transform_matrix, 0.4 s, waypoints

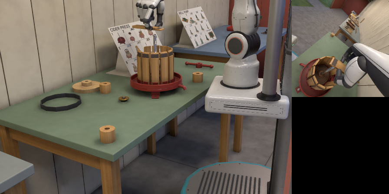R 472 -45 1048, 6 0 -100, 25 97 2, 16, tips 25 41 154, 24 92 155, 9 64 89, -14 61 79, -32 60 72. Base. Camera -25 1487 1302, 31 -89 -34, -95 -32 -3
matrix: -0.966 0.252 0.056 0.472 0.253 0.968 0.005 -0.045 -0.053 0.019 -0.998 1.048; gripper: 0.016; thumb: 0.025 0.041 0.154; index: 0.024 0.092 0.155; middle: 0.009 0.064 0.089; ring: -0.014 0.061 0.079; little: -0.032 0.060 0.072
base: 0.000 0.000 0.000

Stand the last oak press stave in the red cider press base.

matrix: -0.970 0.235 0.057 0.473 0.237 0.971 0.018 -0.039 -0.051 0.031 -0.998 1.038; gripper: 0.001; thumb: 0.027 0.055 0.149; index: 0.027 0.078 0.150; ring: -0.015 0.061 0.079; little: -0.031 0.059 0.072
